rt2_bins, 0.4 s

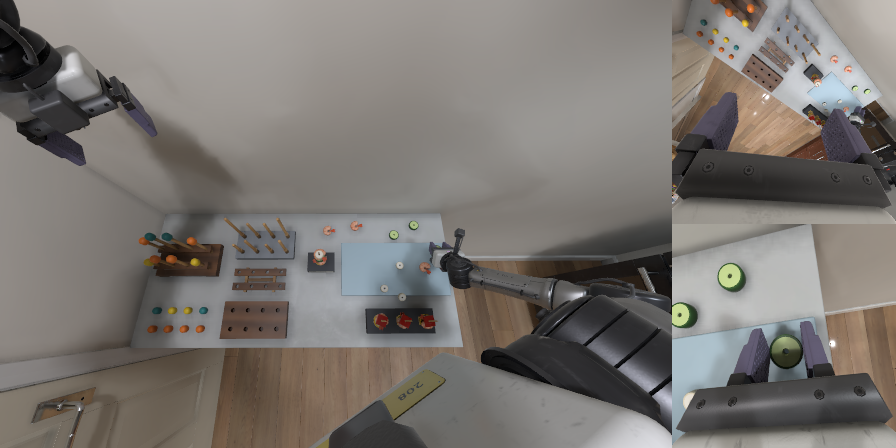R 231 -480 50, 58 -33 -74, -50 -87 0, 37. L 593 134 637, 0 0 -100, 0 -100 0, 94. Base. Head -30 69. Camera 208 -28 925, 31 -18 -93, -50 -86 0

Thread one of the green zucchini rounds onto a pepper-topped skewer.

0 108 151 185 128 128 128 160 128 128 128 128 128 128 0 128 128 128 128 128
